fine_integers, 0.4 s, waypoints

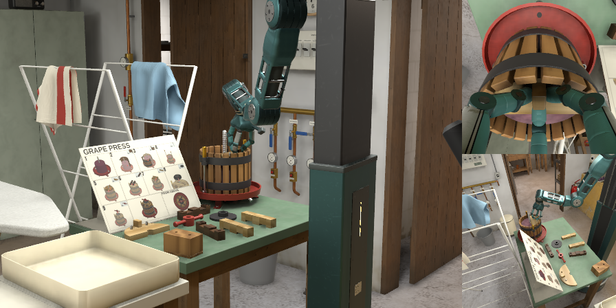R 454 -287 205, 32 -5 -95, 59 79 16, 14, tips 0 -16 151, 14 8 151, -12 7 151. Base. Camera -900 1703 621, 56 -81 -18, -82 -57 0
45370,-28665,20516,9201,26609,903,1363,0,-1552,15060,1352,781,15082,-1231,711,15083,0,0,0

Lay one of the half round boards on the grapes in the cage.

45349,-28662,20469,9230,26583,903,1771,0,-1764,15083,1535,929,15109,-1346,769,15093,-20,0,-4
